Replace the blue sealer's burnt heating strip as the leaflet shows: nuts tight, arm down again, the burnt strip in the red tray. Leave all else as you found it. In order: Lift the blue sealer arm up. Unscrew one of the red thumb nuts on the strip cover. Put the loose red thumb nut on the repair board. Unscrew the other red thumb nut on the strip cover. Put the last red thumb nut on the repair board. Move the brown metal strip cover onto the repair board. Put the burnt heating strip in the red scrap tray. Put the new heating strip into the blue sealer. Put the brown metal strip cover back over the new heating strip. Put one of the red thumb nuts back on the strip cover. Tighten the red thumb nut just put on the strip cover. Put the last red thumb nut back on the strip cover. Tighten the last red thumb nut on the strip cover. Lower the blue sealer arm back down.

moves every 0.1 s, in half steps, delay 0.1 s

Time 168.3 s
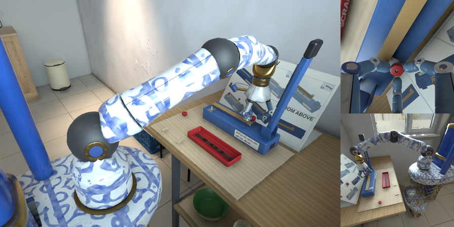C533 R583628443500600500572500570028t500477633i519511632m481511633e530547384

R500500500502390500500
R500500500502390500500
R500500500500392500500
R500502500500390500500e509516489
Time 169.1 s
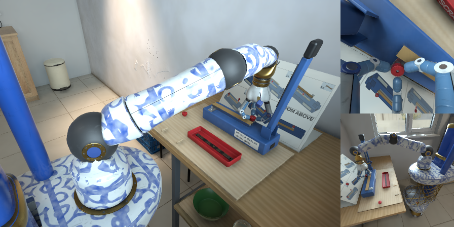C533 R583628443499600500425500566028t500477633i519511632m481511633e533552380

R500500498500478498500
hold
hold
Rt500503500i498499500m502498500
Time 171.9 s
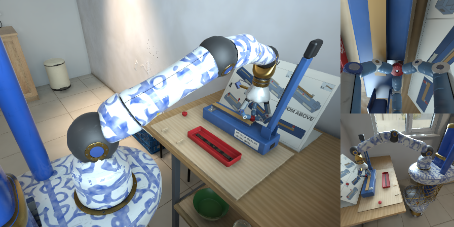C533 R583628443500600500600500509019t500482631i515509631m485508632e529547386

R500502502500608500500i498498499
R500502502500608500500e493496510
R500502502500610500500
R500502500500612500500
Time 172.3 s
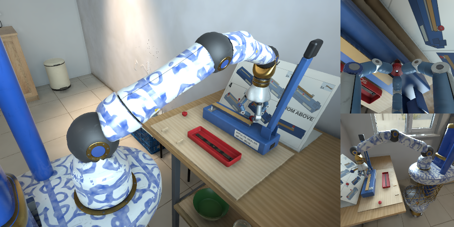C533 R583628443500600500574500433019t500482631i515508631m485509632e526545388

R500502502498610500500
R500502502498608500500
R500502502498608500500i498500499m502496498
R498502500500602500500e493496510
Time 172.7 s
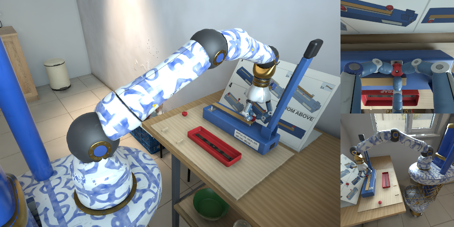C533 R583628443500600500500500400019t500482631i515508631m485509632e524544392

R500502500500564498500
hold
R500502502500502500500
hold
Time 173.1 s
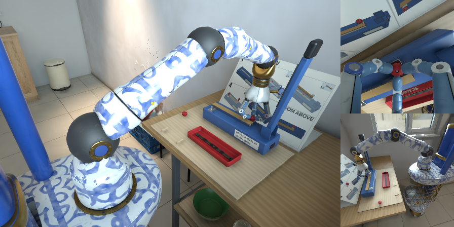C533 R583628443500600500462500407019t500482631i515508631m485508631e522543393

Rm501497499
Ri499500500m501499500
Rt500499500i501500500m499500500
Rt500498500i501501500m499501500
Rt500497500i502501500m498501500
Ri503501500m498501500
Rm498501500
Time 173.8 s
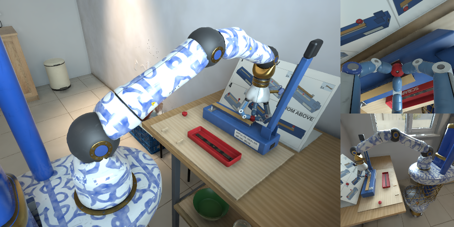C533 R583629443500600500463500407023t500480631i517509631m483509631e522543393

Rt500499500
R500500500500492500500t500499501i501501501m498501501
R500498500500454500500t500499501
R500498500500412500500t500499501i501501501
R500498498500394500500i501501501
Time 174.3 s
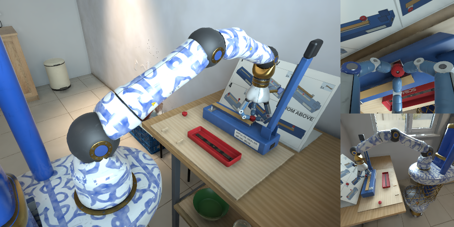C533 R583629443500600500477500403027t500478632i519510632m481511632e523544393

R500500498500390500500
R500500500500390500500e515506481
R500498500500390500500
R502498500502390500500
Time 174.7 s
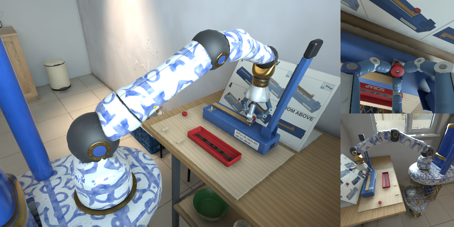C533 R583628443500600500555500416028t500478633i519511632m481511632e525544390

R500498500502390500500
R500500498500390500500
R500500500500390500500
R500500500500390500500
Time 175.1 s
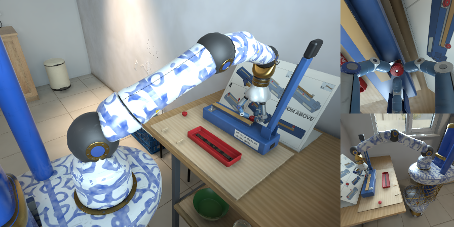C533 R583628443500600500599500484028t500478633i519511632m481511632e527545387

R500500500500390500500e513514485
R500500500500392500500
R502498500500390500500
R500500500500390502500
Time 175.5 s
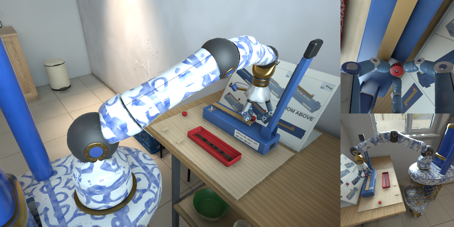C533 R583628443500600500578500562028t500478633i519511632m481511632e530548384

R500502500500390502500
R500500500500390500500
R500500498500392498500e511510485
R500500500502392500500
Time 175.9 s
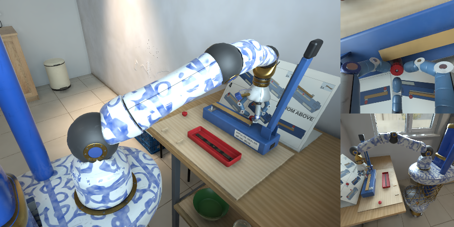C533 R583628443500600500507500600028t500478633i519511632m481511632e531550382

R500500500502390500500
R500502500500390500500
R500502500500398500500
R500500500500436500500
